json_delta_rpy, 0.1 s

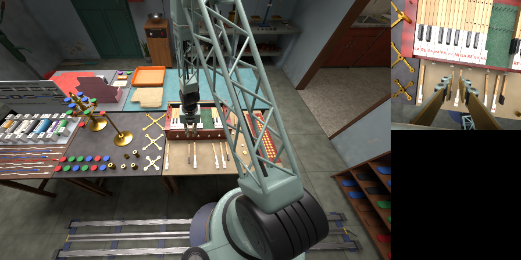R 609 58 172, 2 0 -100, -26 -97 -1, 22. Base. Camera 50 189 1000, 56 -17 -81, -28 -96 0

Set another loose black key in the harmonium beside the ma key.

{"arm": {"position": {"x": -10.2, "y": 6.2, "z": -20.4}}}
